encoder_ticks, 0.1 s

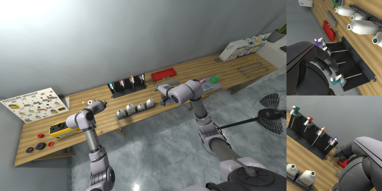R joints 14 28 126 -154 100 -164, 461 -236 475, 0 0 -100, 100 0 0, 96, tips 15 -12 123, 26 105 124, 5 106 125, -16 106 122, -40 102 103. L joints 16 -3 102 25 -76 -99, 599 193 373, 69 18 -70, -11 98 14, 48, tips 15 -15 124, 23 -79 126, 5 -78 125, -11 -40 66, -27 -37 60. Torso joints 725. Base. Camera 221 -23 1040, 45 -17 -88, -35 -94 0
2212,2364,3480,295,3181,183,96,15,-12,123,26,105,124,5,106,125,-16,106,122,-40,102,103,2228,2011,3205,2329,1186,920,48,15,-15,124,23,-79,126,5,-78,125,-11,-40,66,-27,-37,60,725,0,0,2048

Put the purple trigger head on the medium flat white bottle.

2212,2364,3480,295,3181,183,96,15,-12,123,26,105,124,5,106,125,-16,106,122,-40,102,103,2223,2007,3193,2411,1113,952,49,15,-15,124,23,-79,126,5,-79,125,-11,-40,65,-27,-37,60,725,0,0,2048
